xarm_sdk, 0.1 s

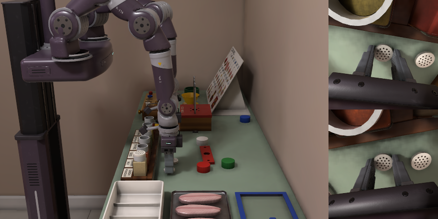R 370 -218 21, -1 0 -100, 0 100 0, 37. L 367 29 21, -1 0 -100, 2 100 0, 37. Base. Camera 415 -1521 649, -4 95 -31, 100 3 -3
right.set_servo_cartesian([369.6, -217.7, 21.0, 179.8, -0.4, 179.8])
right.set_gripper_position(331)
left.set_servo_cartesian([366.8, 28.6, 20.7, 179.8, -0.4, 178.7])
left.set_gripper_position(332)
base.move(0.0, 0.0, 0.0)

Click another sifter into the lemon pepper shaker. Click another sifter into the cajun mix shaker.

right.set_servo_cartesian([369.2, -217.8, 31.0, 179.9, -0.4, 179.8])
right.set_gripper_position(240)
left.set_servo_cartesian([366.4, 28.5, 30.9, 179.9, -0.4, 178.7])
left.set_gripper_position(240)
base.move(0.1, 0.1, 0.0)
